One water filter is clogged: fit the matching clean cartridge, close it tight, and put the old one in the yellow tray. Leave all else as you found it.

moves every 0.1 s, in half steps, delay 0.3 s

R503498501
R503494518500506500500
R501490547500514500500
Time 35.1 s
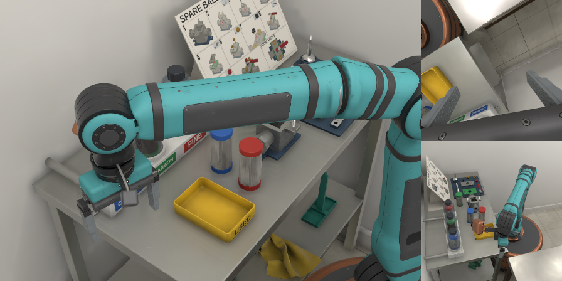C541 R456683404500600500420500440110

R501484584500528500500
R499480617500540500500
R498478636501554502500
R496478643501564502500
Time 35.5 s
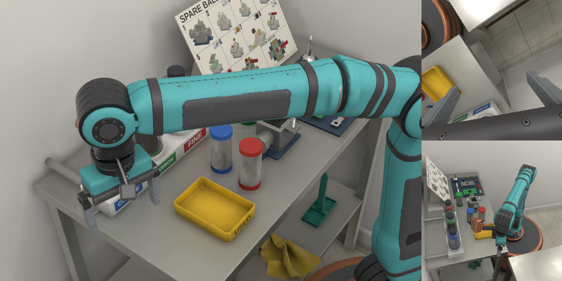C541 R456682411501600500416500446110

R497476645503572501500
R497476645502576499460
R497476645502580499460
R497476645500582500466
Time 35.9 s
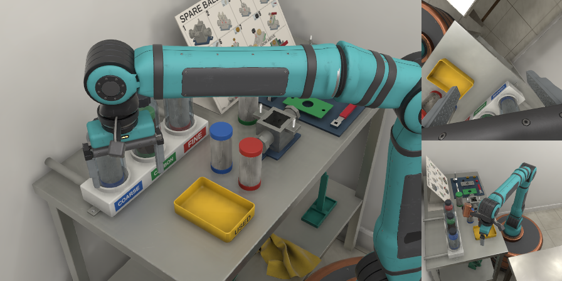C541 R455679435500600499402500479110

R497476645500582500500
R497476645502580499500
R498476647502576499500
R498478647502572499500
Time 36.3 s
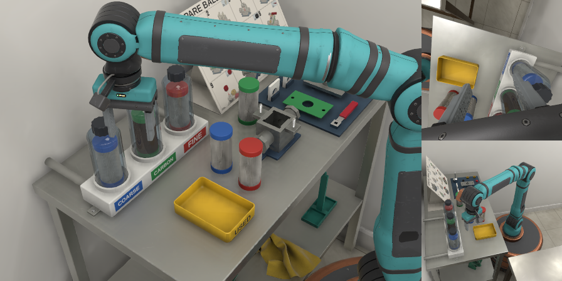C541 R454675461500600499404500527068

R497480641502564499500
R497488630502554499500
R499504601502542499500
R500524566502528499500
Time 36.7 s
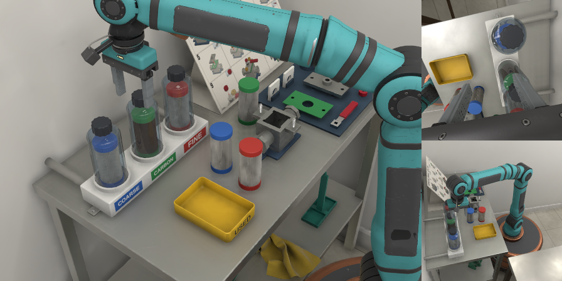C541 R453671486500600499425500566068

R502530532502516499500
R503520512
R503506503501504502500
hold
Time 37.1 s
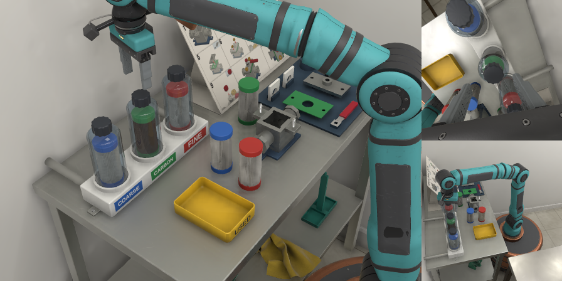C541 R452674500500600500440500580068

hold
hold
hold
R504496499
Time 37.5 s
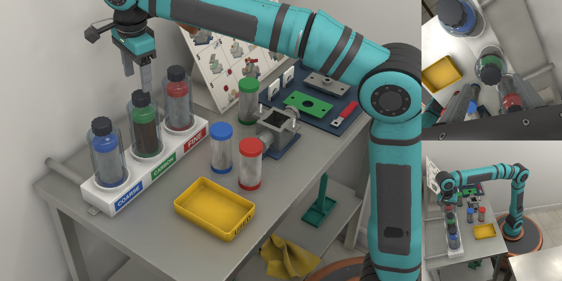C541 R452675500500600500441500581068

R506494498
hold
hold
hold
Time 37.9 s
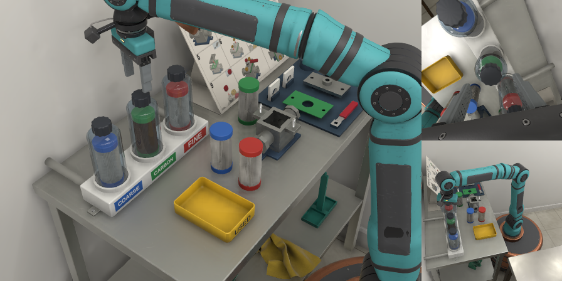C541 R452675500500600500441500581068

R503500501
R504518500
R504538500
R506552498
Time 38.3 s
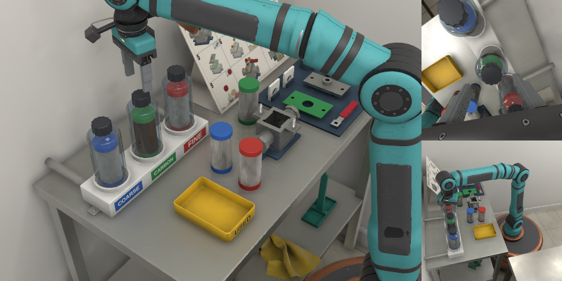C541 R453675500500600500441500581068

R504552499
R504544499
R502532499
R503516501
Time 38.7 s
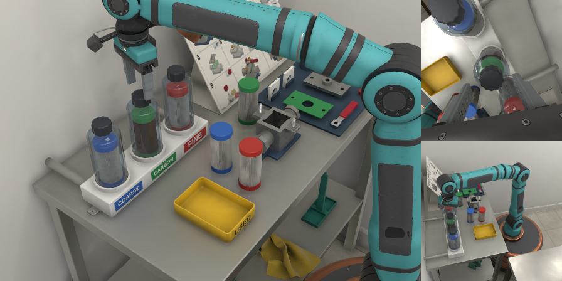C541 R453683500500600500441500581068

hold
hold
hold
R504498499500498500460
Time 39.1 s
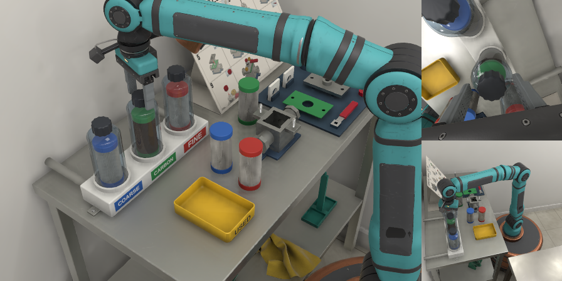C541 R453688500500600500441500581068

R504498499500498500460
R504496499500500500460
R504496499500500500490
R504496499500500500490
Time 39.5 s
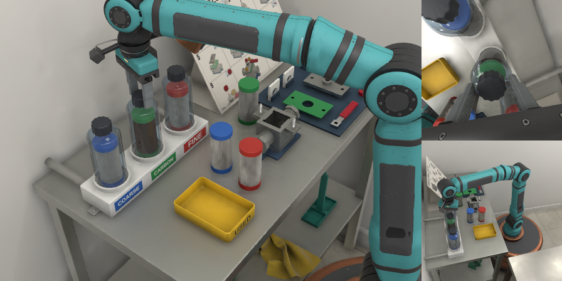C541 R453688500500600500440500580041

R504496499500500500490
hold
hold
hold
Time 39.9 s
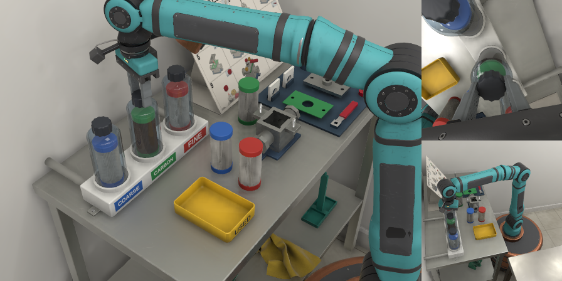C541 R453688500500600500441500580041

hold
R502496499500474500500
R502496499500444500500
R502496499500406500500
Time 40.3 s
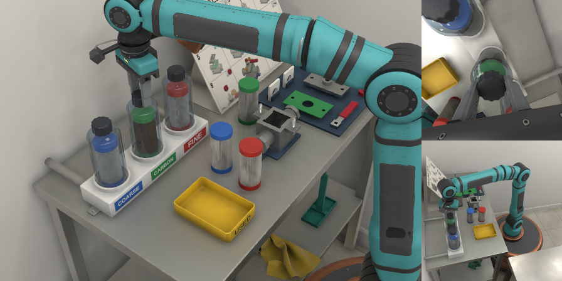C541 R453688500500600500441500580041

R504496499500382500500
R504496499500370500500
R504496499500366500500
R504496499500364500500
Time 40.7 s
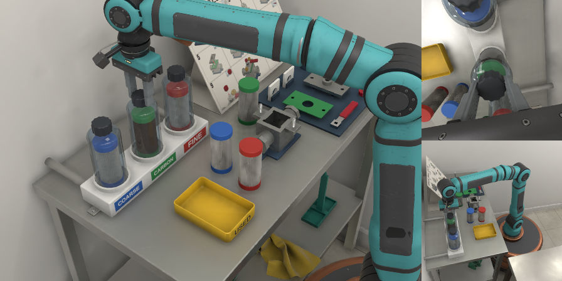C541 R453688500500600500411500545041

R504496499500364500500
R504496499500364500500
R504496499501364502500
R504496499501364502500
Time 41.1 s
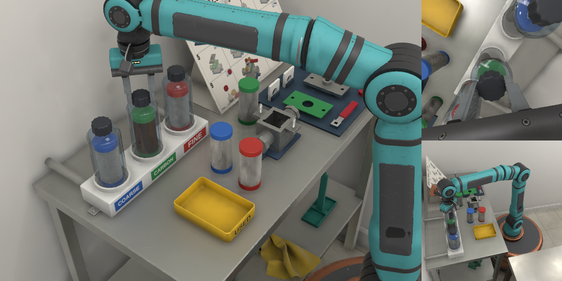C541 R453688500500600500406500465041

R504496499501364502500
R504496499501364502500
R504496500501364502500
R504496500501364502500
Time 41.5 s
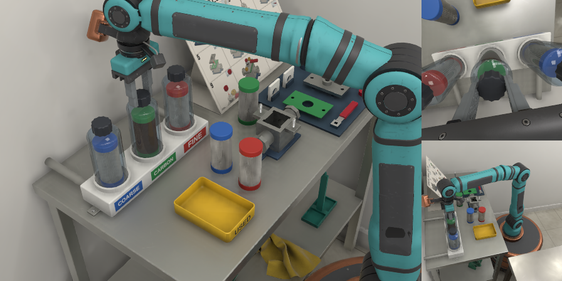C541 R453687500500600500462500408041

R504496500501366502500
R504496500501366502500
R504496500501364502500
R504496500501364502500
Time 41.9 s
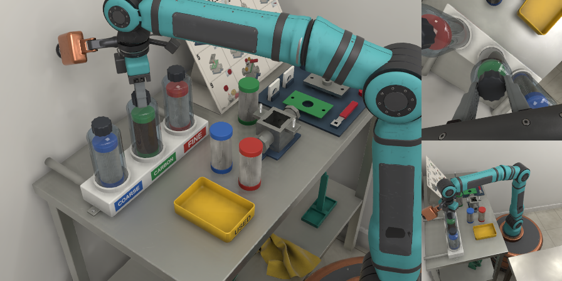C541 R453687500500600500542500409041

R504496500501364502500
R504496500501370502500
R504496500501394502500
R504496500501424502500
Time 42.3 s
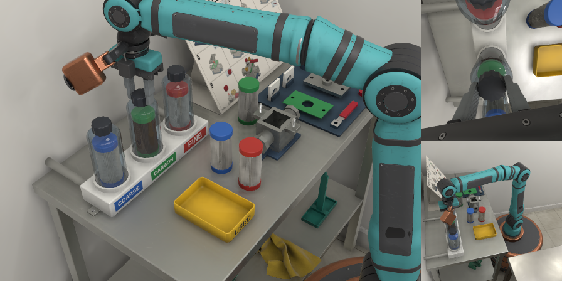C541 R453687500500600500595500470041

R503496501501456502500
R503496501501480502513
hold
hold
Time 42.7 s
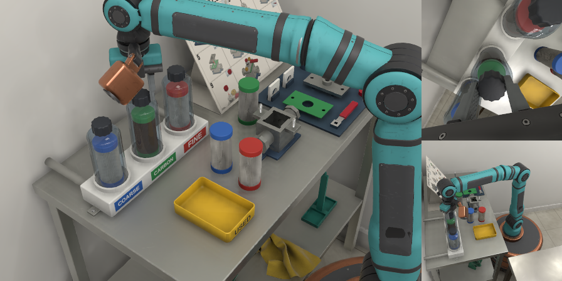C541 R453687500500600500598500522041

hold
R502498499500508500500
R504498499500530500500
R504498499500558500500
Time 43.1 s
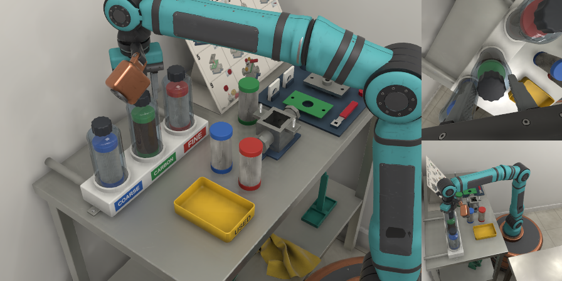C541 R453687500500600500597500524054

R504498499500592500500
R503498501500616500500
R503498501501630502500
R503496501501636502500
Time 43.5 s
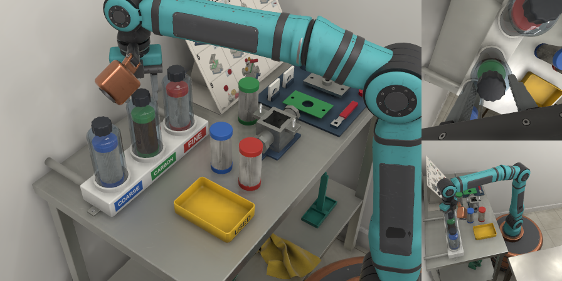C541 R453687500500600500600500495054

R504496499501636502500
R504496499501636502500
R504498499500636500500
R502498499500636500500
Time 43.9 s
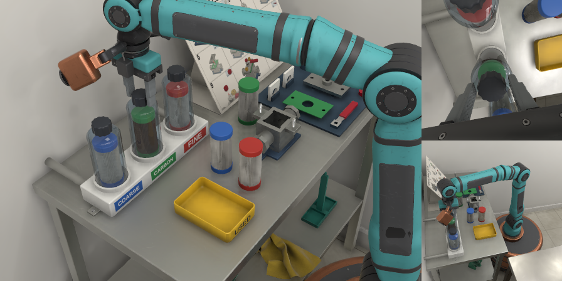C541 R453687500500600500565500424054

R502498499501636502500
R502496499501636502500
R504496499501636502500
R504496500500636500500
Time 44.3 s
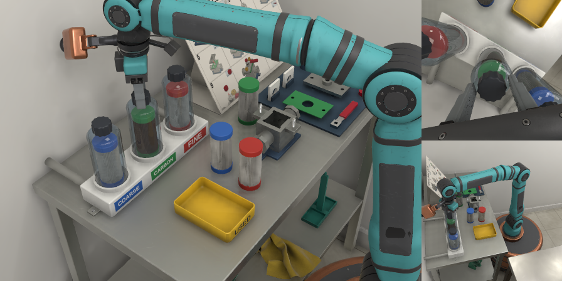C541 R453687500500600500489500401054

R504498500500636500500
R502498499500636500500
R502498499500636500500
R502496499500634500500
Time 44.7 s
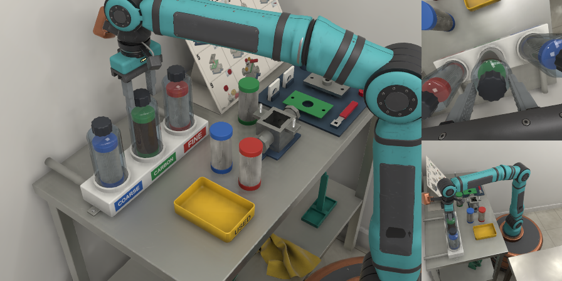C541 R453687500500600500419499441054

R504496500499634498500
R504496499499636498500
R504498499499628498500
R502498499500604500500
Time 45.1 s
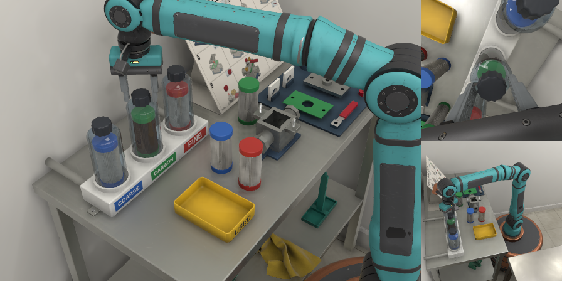C541 R453687500499600500402499519054

R503498501500574500500
R503496501500540500500
R502496499500516500460
R504496499498504501460
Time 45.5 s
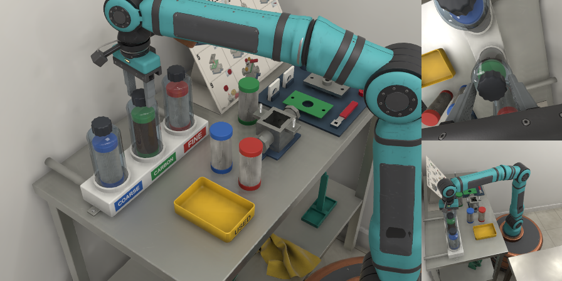C541 R453687500500600500435499576054

R504498499498500501460
R504498499498500501490
R504498499500500500490
R504498499500500500490
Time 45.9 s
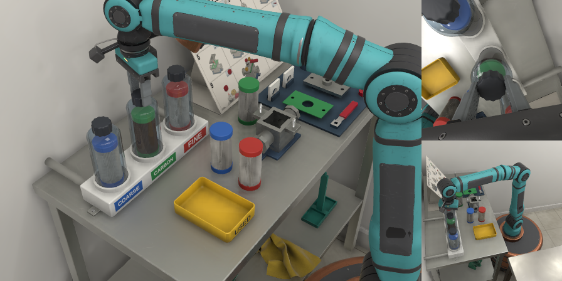C541 R453687500500600500441500581041

hold
hold
hold
hold
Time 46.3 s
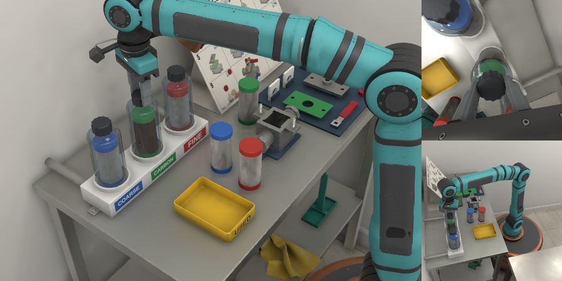C541 R453687500500600500441500581041

R504498499500472500500
R504498499500444500500
R504498499500408500500
R504498499500384500500
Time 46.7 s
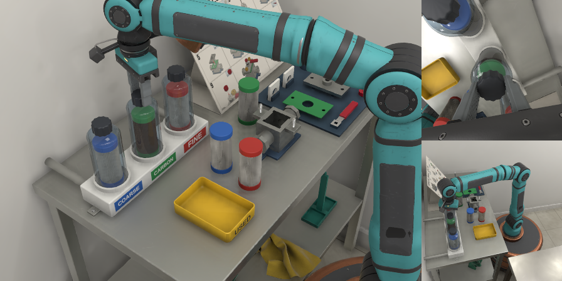C541 R453687500500600500438500579041

R504498499500370500500
R504498499500364500500
R504498499500362500500
R504498499502362499500
